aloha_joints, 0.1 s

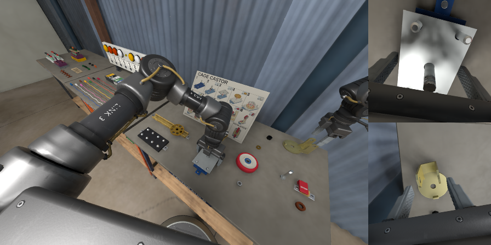R joints 101 31 -140 37 -68 40 18, 635 -534 109, 0 0 -100, -99 15 0, 60. L joints 99 -9 -120 92 -58 8 -14, 459 -29 26, -1 0 -100, -42 -91 1, 109. Torso joints 738. Base. Camera 128 19 596, 68 16 -72, 23 -97 0
[1.729, -0.149, -2.093, 1.604, -1.017, 0.145, -0.249, 0.99, 1.759, 0.550, -2.442, 0.645, -1.187, 0.701, 0.317, 0.55, 0.738, 0.000, 0.000, 0.000]

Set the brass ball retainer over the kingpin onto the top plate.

[1.738, -0.151, -2.088, 1.612, -1.023, 0.144, -0.241, 0.99, 1.760, 0.551, -2.440, 0.648, -1.187, 0.698, 0.318, 0.55, 0.738, 0.000, 0.000, 0.000]
